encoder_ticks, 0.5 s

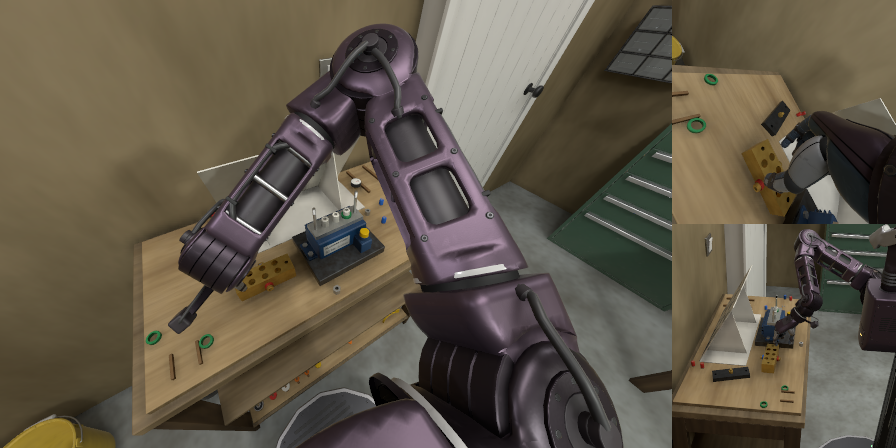R joints 119 18 -118 132 59 -70 101, 407 9 153, 4 -14 -99, 94 33 0, 25, tips 12 13 105, 12 65 105, 6 37 62, -8 33 55, -18 33 50. Torso joints 660. Base. Head -32 47. Camera 119 -43 541, 58 -36 -73, -53 -85 0
3397,2253,700,3555,2722,1257,3196,25,12,13,105,12,65,105,6,37,62,-8,33,55,-18,33,50,660,0,0,2048,1684,2582

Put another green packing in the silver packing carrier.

3248,2066,694,3435,2618,1235,3382,25,12,13,105,12,66,105,6,37,62,-8,34,55,-18,33,50,659,0,0,2048,1684,2582
